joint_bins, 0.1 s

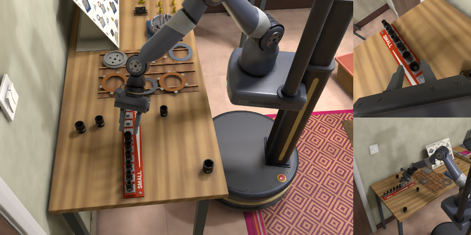R joints -34 50 75 50 37 94, 521 426 78, 9 62 -78, 99 -12 1, 41. Torso joints 512. Base. Camera 280 1109 1045, 7 -61 -79, -99 -12 1

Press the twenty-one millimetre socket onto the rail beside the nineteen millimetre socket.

131 118 146 137 123 117 124 128 128 128 128
